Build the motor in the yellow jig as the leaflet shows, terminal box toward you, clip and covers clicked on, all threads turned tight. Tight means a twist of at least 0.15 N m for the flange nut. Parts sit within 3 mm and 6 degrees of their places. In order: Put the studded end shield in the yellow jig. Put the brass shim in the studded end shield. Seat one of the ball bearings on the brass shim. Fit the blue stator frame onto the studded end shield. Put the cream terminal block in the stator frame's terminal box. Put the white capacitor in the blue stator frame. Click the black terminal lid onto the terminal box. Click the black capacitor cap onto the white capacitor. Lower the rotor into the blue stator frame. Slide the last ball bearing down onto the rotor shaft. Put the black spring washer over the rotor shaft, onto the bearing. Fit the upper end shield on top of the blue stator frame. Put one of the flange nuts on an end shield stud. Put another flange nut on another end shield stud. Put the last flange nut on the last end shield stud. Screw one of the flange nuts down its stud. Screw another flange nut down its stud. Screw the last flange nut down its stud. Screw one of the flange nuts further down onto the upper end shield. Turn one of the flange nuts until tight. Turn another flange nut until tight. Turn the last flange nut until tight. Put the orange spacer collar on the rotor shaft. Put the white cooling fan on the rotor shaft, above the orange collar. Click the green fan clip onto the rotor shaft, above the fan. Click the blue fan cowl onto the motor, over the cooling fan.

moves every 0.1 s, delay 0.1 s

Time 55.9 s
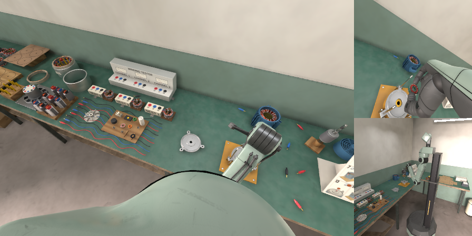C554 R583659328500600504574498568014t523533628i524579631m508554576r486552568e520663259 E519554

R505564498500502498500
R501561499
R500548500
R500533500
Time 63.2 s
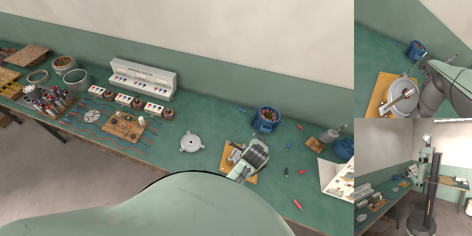C554 R587689327499600503575499566115t518458629i527653628m505647631r483642631e510665248 E519554

Rt501499499
R500499500
R500495500r500501499e500494500
R500487500e500486500
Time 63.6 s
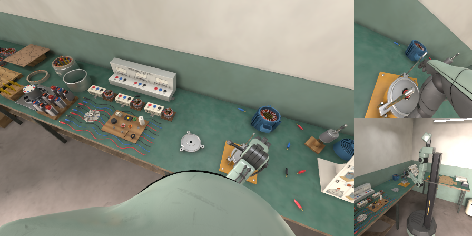C554 R587689327499600503575499566115t519456626i527655626m505656627r484656622e510665248 E519554

R500479500e500480500
R500475500e501478501
R500474500e501478501
R500477500e501479501
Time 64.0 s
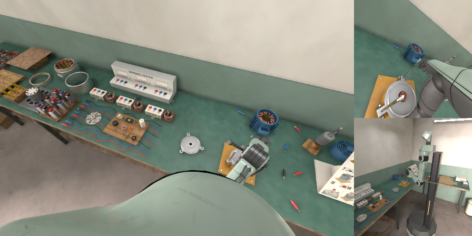C554 R587688327500600503575499566115t520456626i527655626m505656627r484656622e510665249 E519554

R500480500e500480500
R500483500e499480499
R500489500e498483498
hold
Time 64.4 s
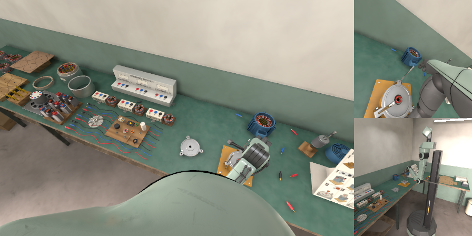C554 R587688327499600503575499566115t520456626i527655626m505656627r484656622e510665249 E519554

hold
hold
R500499500
hold
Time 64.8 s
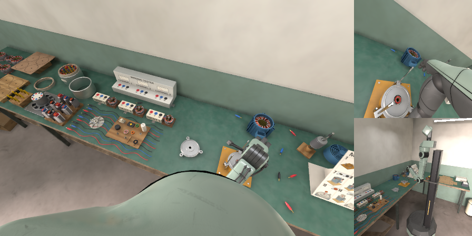C554 R587689327499600503575499566115t520456626i527655626m505656627r484656622e510665248 E519554

R503498504t500504502i500496503m500497503r500497503
R510493513500501500500t500506504i500495505m500495505r500495505
R519488524499502500500i500495505m500495505
R528484536499503500500i500499501m500499501r500496504
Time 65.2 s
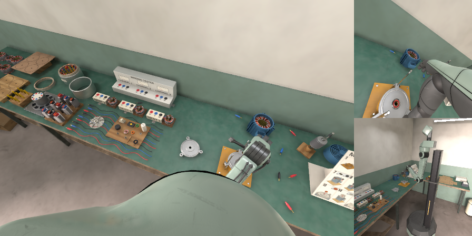C554 R590687331499600502576499565115t520460629i527651630m505652631r484653626e513665251 E519554

R534482544500503500500t500511507i500493503m500496501r500498502
R536481546500503499500t500501501i501499501m500498501
R536486546499503499500t500504503i500496503m500497502
R537494547500503499500t500496498i500503499m500501501
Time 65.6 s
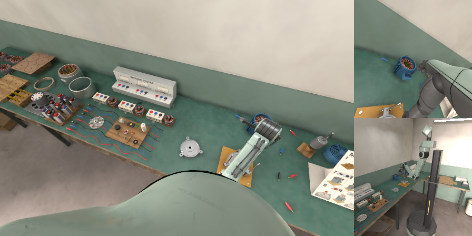C554 R605680350499600501579500562115t520466633i527647633m505649632r484650629e528659268 E519554

R536502545500503499500
R532510541501503499500t500497498
R528514537501502499500
R524515532501502499500
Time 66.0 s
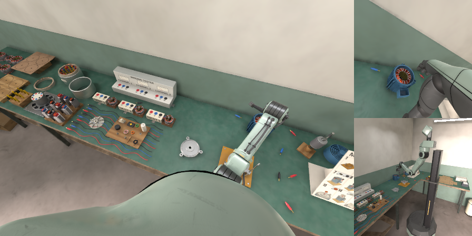C554 R620682369499600500581501558115t520464631i527649632m505650633r484650629e542648285 E519554

R522513528501502498500
R521513526500502498500
R518515522
R513518516501501499500
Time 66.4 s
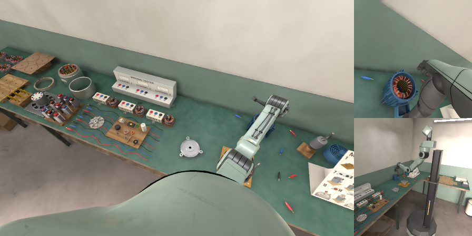C554 R630687381499600499583501556115t520463631i527649632m505650633r484650629e550638295 E519554

R507515509
hold
hold
hold
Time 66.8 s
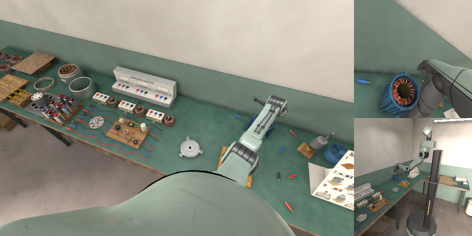C554 R632692385500600499583500555115t520463631i527649632m505650633r484650629e553632300 E519554

R500501500
R500503500
R501511501
R501519502
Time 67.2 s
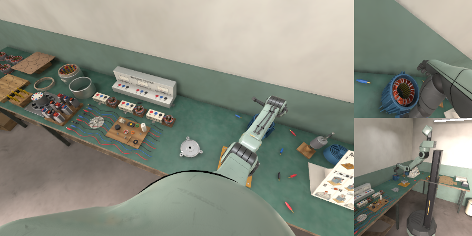C554 R633693385500600500583500555115t520463631i527649632m505650633r484650629e553633299 E519554

R501525502
R500526501
R500521500
R500513500
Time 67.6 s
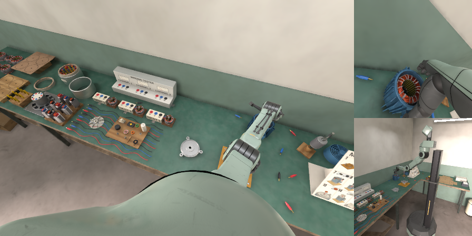C554 R633704385500600500583500555115t520463631i527649632m505650633r484650629e554630301 E519554

R500505500
hold
R499500500
hold
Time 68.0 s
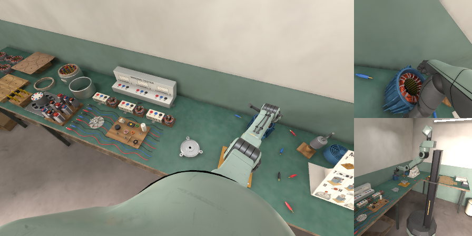C554 R633706385500600500583500555115t520463631i527649632m505650633r484650629e555629302 E519554

hold
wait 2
R500500501
hold
hold
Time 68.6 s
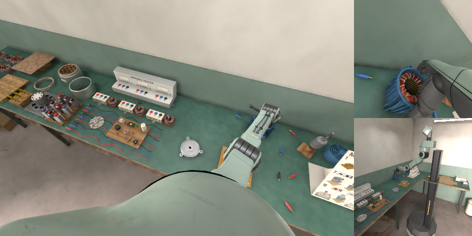C554 R633706386500600500583500555115t520463631i527649632m505650633r484650629e555629302 E519554

hold
Rt500501503i500498502m500497502r500498502
R500501499t500505505i500494505m500494505r500495505
Rt500509506i500491507m500491507r500491507
Rt500511507i500490508m500489508r500490508
Ri500489508m500489508r500489508
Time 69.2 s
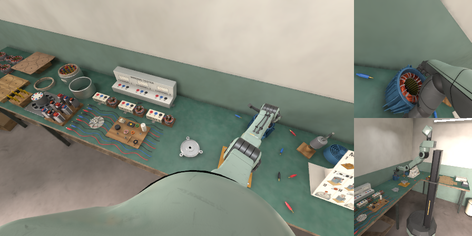C554 R633707385500600500583500555115t520468636i527644636m505644638r484645633e555629302 E519554

Ri500494505m500489508r500489507
Rt500502501i500501498m500489507r500489507
Rt500502501m500501498r500489505
R497502500t500505503r500489503
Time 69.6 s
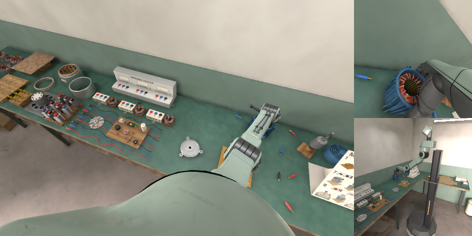C554 R633706386501600500583499555115t520477642i527639641m505634647r484631643e555629302 E519554

Rt500508505r500495501
Rt500509505r500499500
Rt500510504i500501499m501500500r501500500
Rt500506502
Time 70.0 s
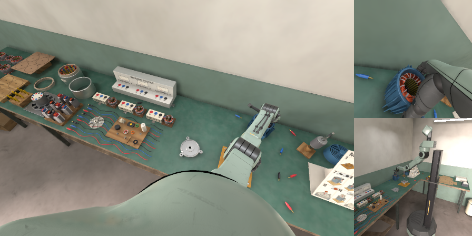C554 R633707386500600500583500555115t519484646i527641638m504637643r483625645e555629302 E519554

Rt500504501
Ri500502499
hold
Rt500499500
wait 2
Rt500502500
hold
R500500500t500501500
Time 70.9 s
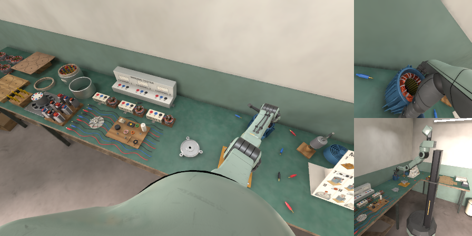C554 R633707386500600500583500555115t520491648i527643637m505637643r483626645e555629302 E519554

Rt500499500
Rt500502500
R499499499t500498499i500498501m500498500r500509496
R499498499501499500500t500515502i500490504m500494501
Rt501536502i500481507m500488502
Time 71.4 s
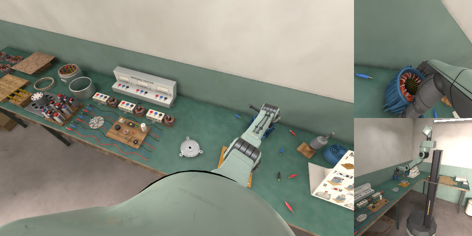C554 R633706385500600500583500555115t519491648i527642637m505637643r484630643e555629302 E519554

Rt502553498i499474507m500483503
Rt502543496i499476506m500484502r500499500
Rr500498500
Rr500497501
Rr501496501
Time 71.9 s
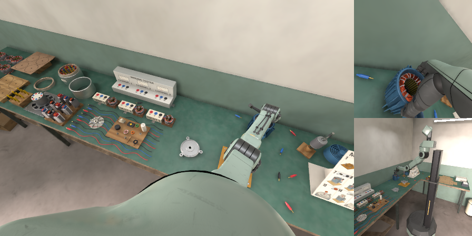C554 R633706385500600501583500556110t519507650i527637640m504635643r483633641e555629301 E519554

Rt502532498i500481505m501487502
R499499499t500512500i500493503m500495501r500500499
Rt500499499i500499500m500499500r499503499
R498499500i499500500m500500499r499504499
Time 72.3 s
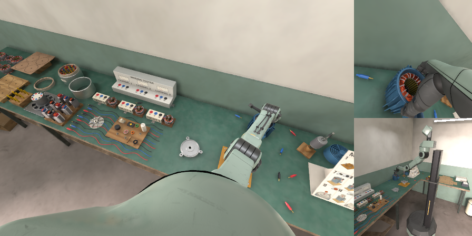C554 R633706385499600500583500556110t520507651i527638639m504636643r484630642e555629301 E519554

Rt500499499i500500499m500500499r500503499
Rt500499500r500503499
Rt500496499i500501498m500501498r500504498
Rt500488497i500507494m501506495r500509494
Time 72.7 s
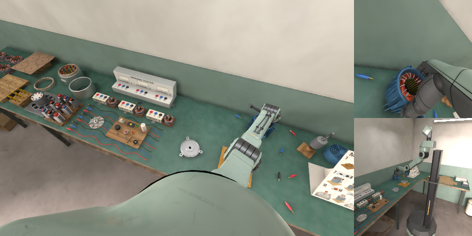C554 R633706386500600501583500556115t519505650i527641637m504638642r484634640e555629302 E519554

Rt500472492i500513489m501511491r500509493
R500500499t500468487i500514488m501513489r501509492
R501499500t502473487i500508494m501507495r500508493
R501493500t499486491m500501500
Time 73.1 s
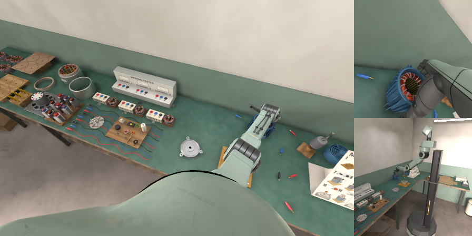C554 R633706386500600501583500556115t520480643i527653627m505649633r484644633e555630301 E519554

R500486500t500494495i500499502
R500479500t500497496i500498503
R500473500t500498497i500497503
R500476500i500497503
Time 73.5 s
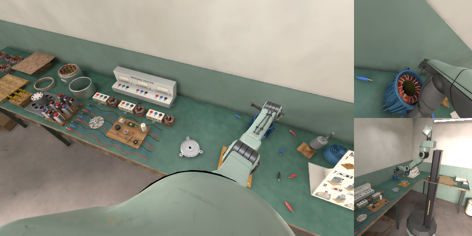C554 R633700386500600501583499556115t520464633i527655627m505650633r484650628e554631300 E519554

R500483500
R500491500i500497503
Ri500497503
hold
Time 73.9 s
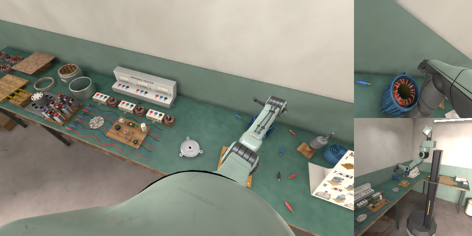C554 R633692386500600501583499556115t519463631i527651630m505650633r484650628e553632300 E519554

R500499500
hold
R500494500
R499489500
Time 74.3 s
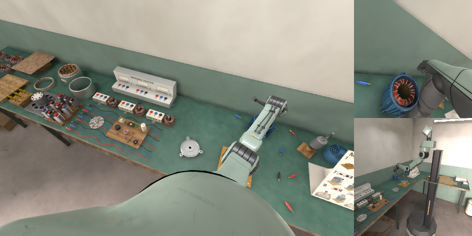C554 R633692386500600501583499556115t519463631i527649632m505650633r484650628e554632300 E519554

R499496500
R499508500
R500509500
hold
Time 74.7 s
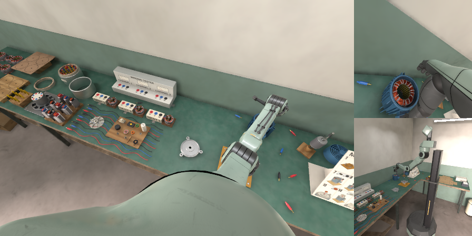C554 R633691386500600501583499556115t519463631i527649632m505650633r484650628e554632300 E519554

hold
hold
hold
R501509501
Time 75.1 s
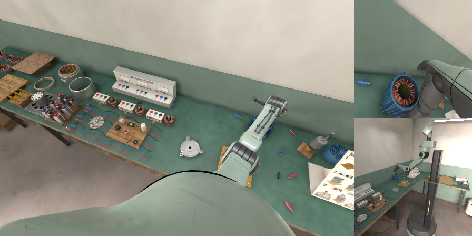C554 R633692386500600501583499556115t519463631i527649632m505650633r484650628e553632300 E519554

R502519501
R502525501499500500500
R501525501
R500520500
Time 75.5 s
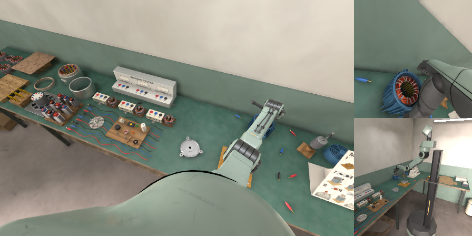C554 R633701386500600500583500556115t519463631i527649632m505650633r484650628e555630301 E519554

R500513500
R500507500
hold
hold
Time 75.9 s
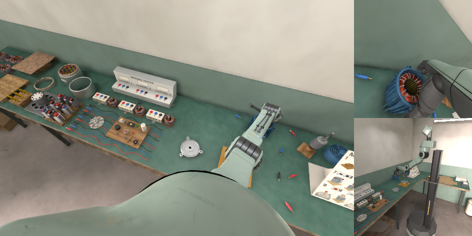C554 R633706386500600500583500556115t519463631i527649632m505650633r484650628e556628303 E519554

hold
R500500500t500500503i500498502m500498502r500499501
R500501500t500504506i500495505m500495505r500495504
Rt500508506i500491507m500492507r500492507
Rt500511506i500489508m500490508r500490509
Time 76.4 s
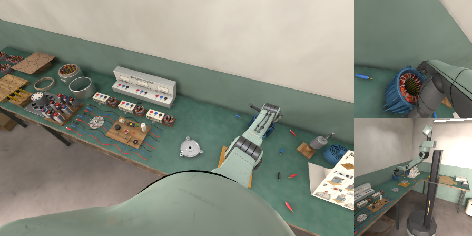C554 R634706386500600500583500556115t519466635i527646635m505646636r484647631e556628303 E519554

Rt500509505i500489508m500489508r500489508
Ri500492506m500489507r500489508
Rt500503502i500501499m500489507r500489507
R499502499500500501500t500502501i500502497m500499500r500489505
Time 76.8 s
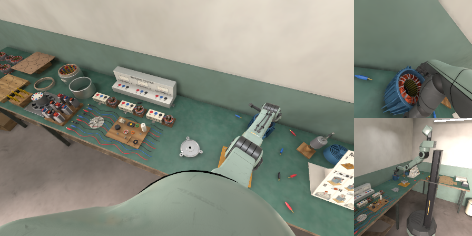C554 R634706386501600500583499556115t519476642i527638642m505634646r484634641e556628303 E519554

R498502499t500504502r500489503
Rt500507504r500495501
Rt500509505
Rt500510505
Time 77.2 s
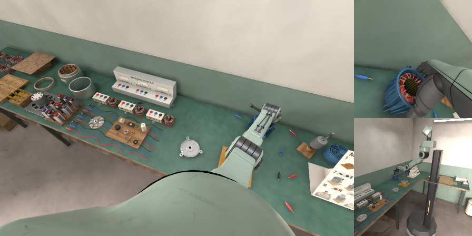C554 R634706386500600500583500556115t519482645i527640639m505635645r483625645e556628303 E519554

Rt500511503
Rt500511502i500494502m501495501r500508497
Rt501528503i500485506m501489502
Rt502546500i499475507m501483502
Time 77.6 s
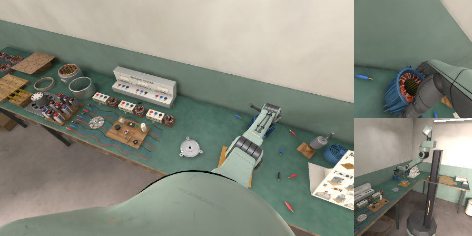C554 R634706386500600500583500556115t519496649i527638640m505635645r483628644e556627303 E519554

Rt502548497i499473507m501482502r501499500
Rr501494502
hold
Rr500498500
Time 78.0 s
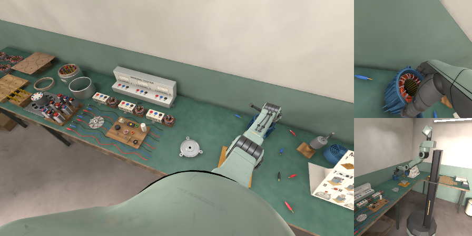C554 R634706386499600500583501556109t519505651i527635641m505633645r484628644e556627303 E519554

Rr500505498
Ri499474506m501482502
R497500499r500497501
R497494499
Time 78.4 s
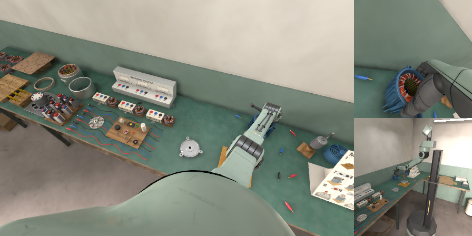C554 R634706386499600500583501556109t519506651i527636641m505633645r484631642e556627303 E519554

R496485498
R496473497r500501500
R496461495t502543496r500506498
R493450490m501483502
